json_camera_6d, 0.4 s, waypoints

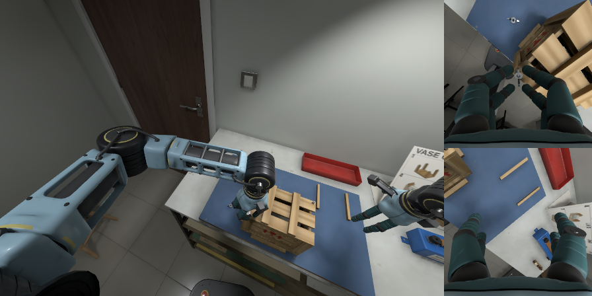R 464 185 473, 23 43 87, 79 -61 9, 112, tips 18 -66 131, 19 66 131, -19 66 131, -19 -66 131. L 86 204 517, 0 69 72, 94 -24 23, 12, tips 18 14 131, 19 -14 131, -19 -13 131, -19 15 131. Base. Camera 712, 0 -69 -72
{"right": {"position": [0.464, 0.185, 0.473], "rotation": [-0.568, -0.669, 0.479, 0.789, -0.608, 0.087], "gripper": 0.112, "thumb": [0.018, -0.066, 0.131], "index": [0.019, 0.066, 0.131], "middle": [-0.019, 0.066, 0.131], "ring": [-0.019, -0.066, 0.131]}, "left": {"position": [0.086, 0.204, 0.517], "rotation": [-0.330, -0.679, 0.656, 0.944, -0.241, 0.227], "gripper": 0.012, "thumb": [0.018, 0.014, 0.131], "index": [0.019, -0.014, 0.131], "middle": [-0.019, -0.013, 0.131], "ring": [-0.019, 0.015, 0.131]}, "base": [0.000, 0.000, 0.000]}

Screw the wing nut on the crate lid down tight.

{"right": {"position": [0.464, 0.184, 0.473], "rotation": [-0.568, -0.669, 0.479, 0.789, -0.608, 0.087], "gripper": 0.112, "thumb": [0.018, -0.065, 0.131], "index": [0.019, 0.065, 0.131], "middle": [-0.019, 0.065, 0.131], "ring": [-0.019, -0.066, 0.131]}, "left": {"position": [0.086, 0.200, 0.513], "rotation": [-0.331, -0.678, 0.656, 0.943, -0.241, 0.228], "gripper": 0.013, "thumb": [0.018, 0.015, 0.130], "index": [0.019, -0.014, 0.131], "middle": [-0.019, -0.014, 0.131], "ring": [-0.019, 0.015, 0.131]}, "base": [0.000, 0.000, 0.000]}
